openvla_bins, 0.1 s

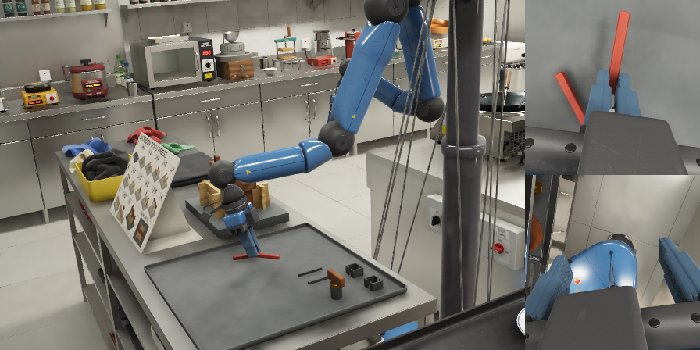R 280 -182 2169, -13 88 45, 60 -29 75, 94. L -25 203 1553, 35 91 21, -34 33 -88, 9. Base. Camera 719, -7 -95 -31

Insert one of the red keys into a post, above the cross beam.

128 128 128 128 128 128 255 132 117 142 133 144 136 1 128 128 128
